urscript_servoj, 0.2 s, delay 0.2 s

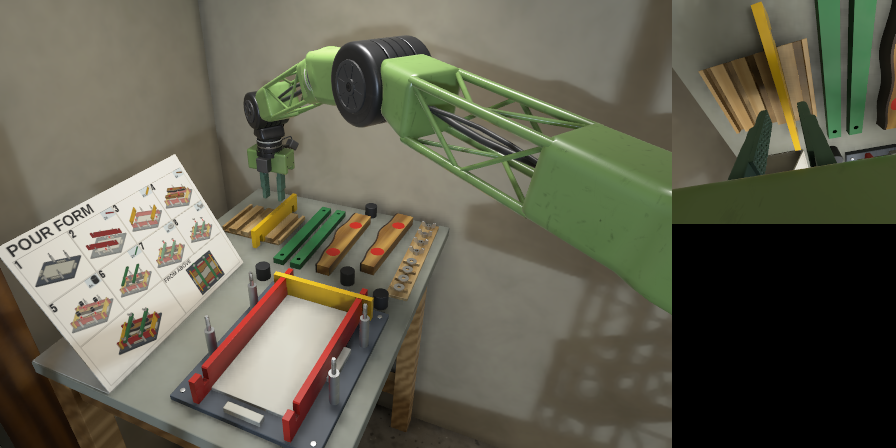R joints 7 79 36 0 65 57, 1173 -146 96, 0 0 -100, -90 -44 0, 34. Torso joints 862. Base. Camera 236 428 663, 66 -55 -51, -65 -76 0
servoj([0.1307, 1.3771, 0.6279, 0.0019, 1.1390, 0.9866])
rq_move(171)
set_torso([0.862])
set_base([0.000, 0.000, 0.0000])

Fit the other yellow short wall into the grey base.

servoj([0.1308, 1.4147, 0.6080, 0.0019, 1.1214, 0.9864])
rq_move(196)
set_base([0.000, 0.000, -0.0001])
